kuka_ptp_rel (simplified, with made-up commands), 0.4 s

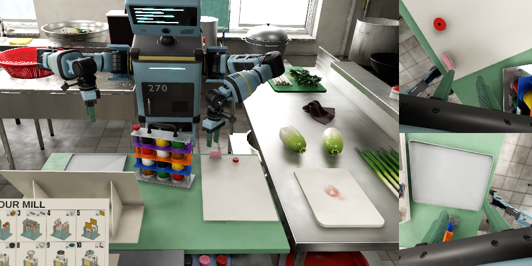R joints 130 59 -100 111 -76 96 -62, 435 -306 1108, 0 -1 -100, -92 -39 1, 66. L joints 130 45 -123 119 97 -68 119, 410 212 971, -1 -1 -100, 77 -64 0, 42. Torso joints 472. Base. Camera 1737 84 1733, -88 4 -47, 4 100 3

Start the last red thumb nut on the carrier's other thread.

R: PTP_REL {A1 0.50, A2 0.10, A3 0.30, A4 0.12, A5 0.20, A6 0.35, A7 0.10}
L: PTP_REL {A1 -5.65, A2 14.17, A3 0.47, A4 0.78, A5 -7.97, A6 -2.09, A7 11.94}
SET_torso({t1 -2.1})
